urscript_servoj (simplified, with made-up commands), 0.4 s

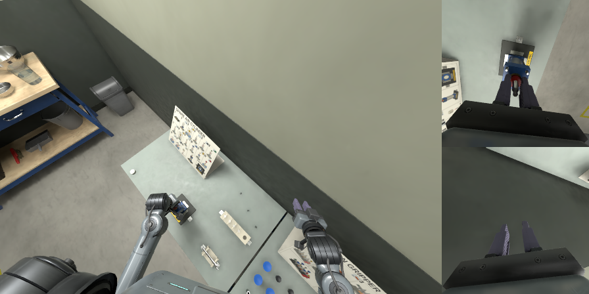R joints -38 12 11 136 -20 -51 26, 363 -300 314, 71 0 -71, 0 100 -1, 30. L joints -38 -2 0 124 18 -86 41, 210 266 172, 0 0 -100, -87 50 0, 21. Torso joints 700. Base. Head 15 64. Camera 220 16 992, 42 11 -90, 26 -97 0
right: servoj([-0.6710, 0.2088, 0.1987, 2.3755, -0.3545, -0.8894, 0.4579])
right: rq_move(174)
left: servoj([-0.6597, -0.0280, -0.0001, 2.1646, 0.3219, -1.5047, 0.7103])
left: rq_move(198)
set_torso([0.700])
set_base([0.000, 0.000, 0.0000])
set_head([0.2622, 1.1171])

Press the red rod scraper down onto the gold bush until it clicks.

right: servoj([-0.6696, 0.2117, 0.2023, 2.3777, -0.3618, -0.8916, 0.4660])
left: servoj([-0.6502, -0.0469, 0.0093, 2.1265, 0.3182, -1.4736, 0.6962])
left: rq_move(220)
set_torso([0.699])
set_base([0.000, 0.000, -0.0001])
set_head([0.2638, 1.1173])
